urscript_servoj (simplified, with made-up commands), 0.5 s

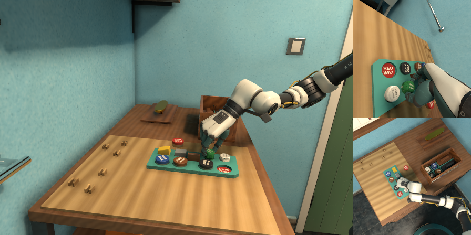R joints -1 44 98 25 -58 6, 451 -501 44, 0 -26 -97, 100 -1 1, 17, tips 14 24 124, 15 68 125, 6 45 63, -10 43 56, -22 42 51. Torso joints 385. Base. Camera 980 -19 395, -59 -74 -32, -79 61 5
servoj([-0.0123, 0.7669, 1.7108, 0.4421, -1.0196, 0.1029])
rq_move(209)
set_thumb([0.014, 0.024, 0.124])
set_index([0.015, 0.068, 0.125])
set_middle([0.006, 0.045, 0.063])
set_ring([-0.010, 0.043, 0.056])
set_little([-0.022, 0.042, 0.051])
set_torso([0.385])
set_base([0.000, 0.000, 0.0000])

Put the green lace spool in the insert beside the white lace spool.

servoj([-0.0143, 0.7526, 1.6946, 0.4325, -1.0033, 0.0932])
rq_move(249)
set_thumb([0.015, 0.035, 0.121])
set_index([0.016, 0.056, 0.122])
set_middle([0.006, 0.046, 0.063])
set_ring([-0.011, 0.043, 0.055])
set_little([-0.021, 0.041, 0.052])
set_base([0.000, 0.000, -0.0003])
